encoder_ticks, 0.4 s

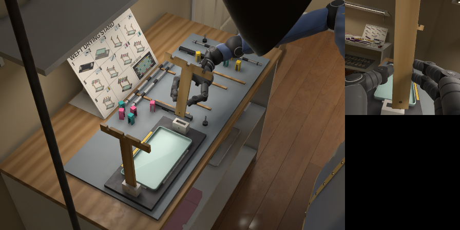R joints 77 73 -93 111 -3 46 153, 704 -209 182, 8 99 -7, 99 -7 15, 34, tips 0 -28 175, 15 28 178, -15 28 177. Torso joints 630. Base. Camera 248 908 1318, 29 -64 -71, -91 -41 0
2921,2873,990,3310,2013,2568,3789,34,0,-28,175,15,28,178,-15,28,177,630,0,0,2048

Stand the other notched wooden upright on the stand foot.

2896,2869,975,3315,2098,2549,3908,19,0,-6,167,15,9,172,-15,9,171,627,0,0,2048
